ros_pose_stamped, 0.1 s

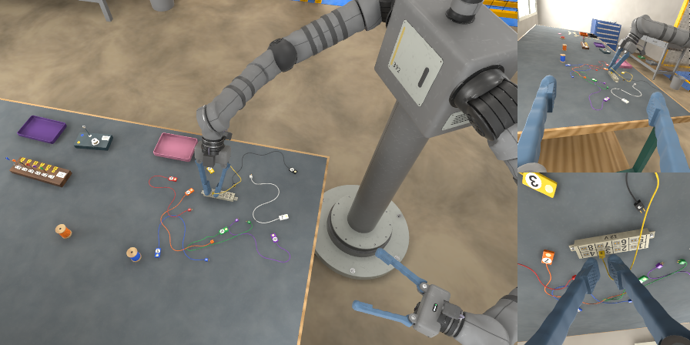R 708 20 43, 22 35 -91, -85 53 0, 13. L 424 452 187, 65 -76 -7, -76 -65 2, 124. Camera 730 610 1016, -16 -52 -84, -95 31 -2
right_pose: {position: {x: 0.7085, y: 0.0200, z: 0.0425}, orientation: {x: -0.476, y: 0.854, z: 0.103, w: 0.184}}
right_gripper: {position: 0.0125}
left_pose: {position: {x: 0.4245, y: 0.4523, z: 0.1874}, orientation: {x: 0.667, y: -0.299, z: 0.616, w: 0.291}}
left_gripper: {position: 0.1240}

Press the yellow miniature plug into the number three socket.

right_pose: {position: {x: 0.7085, y: 0.0199, z: 0.0424}, orientation: {x: -0.476, y: 0.854, z: 0.103, w: 0.184}}
left_pose: {position: {x: 0.4245, y: 0.4524, z: 0.1875}, orientation: {x: 0.667, y: -0.299, z: 0.617, w: 0.291}}
